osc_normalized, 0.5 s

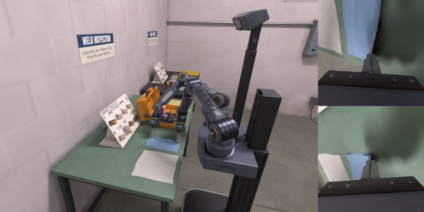R 530 -119 25, 3 47 -88, -5 -88 -47, 2. L 322 -105 24, 2 47 -88, -5 -88 -47, 2. Base. Camera 189 1030 804, 22 -89 -40, -97 -25 2

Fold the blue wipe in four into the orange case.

[0.000, -0.039, -0.023, 0.045, -0.005, 0.000, 0.95, 0.001, -0.043, -0.020, 0.046, -0.009, 0.000, 0.95, 0.000, 0.000, 0.000]
